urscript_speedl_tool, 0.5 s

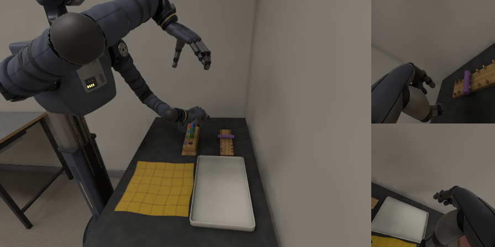R 7 161 674, 0 100 0, 95 0 -32, 96, tips 15 -12 123, 21 106 124, 4 106 125, -13 107 122, -28 104 102. L 66 543 931, 39 80 45, -85 51 -17, 22, tips 15 -22 124, 15 -73 126, 6 -44 74, -10 -40 66, -21 -39 59. Camera 685, -3 50 86, 100 7 0

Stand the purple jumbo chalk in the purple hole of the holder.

speedl(in_tool([0.000, 0.000, 0.000, 0.00, 0.00, 0.00]), a=5) # right
rq_move(0) # right
set_thumb([0.000, 0.000, 0.000]) # right
set_index([0.000, 0.000, 0.000]) # right
set_middle([0.000, 0.000, 0.000]) # right
set_ring([0.000, 0.000, 0.000]) # right
set_little([0.000, 0.000, 0.000]) # right
speedl(in_tool([0.034, -0.063, 0.087, -0.41, 0.34, -1.16]), a=5) # left
rq_move(198) # left
set_thumb([0.000, 0.000, 0.000]) # left
set_index([0.000, 0.000, 0.000]) # left
set_middle([0.000, 0.000, 0.000]) # left
set_ring([0.000, 0.000, 0.000]) # left
set_little([0.000, 0.000, 0.000]) # left
